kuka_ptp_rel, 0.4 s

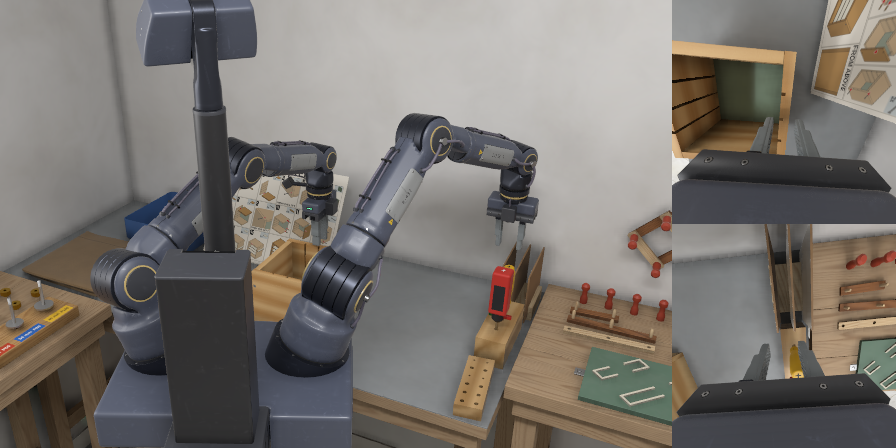R joints 24 37 -36 62 11 67 -29, 437 -615 228, 6 -3 -100, -42 -91 0, 40. L joints -44 77 -25 42 8 75 98, 555 -149 176, 0 0 -100, 91 -40 0, 30. Torso joints 581. Base. Camera -1112 -225 1019, 90 2 -43, 2 -100 0

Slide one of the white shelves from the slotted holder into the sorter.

R: PTP_REL {A1 4.99, A2 13.38, A3 3.46, A4 -16.65, A5 3.68, A6 0.37, A7 3.02}
R: GRIP(19.8)
L: PTP_REL {A1 -0.09, A2 -0.19, A3 -0.01, A4 0.35, A5 -0.01, A6 -0.18, A7 -0.01}
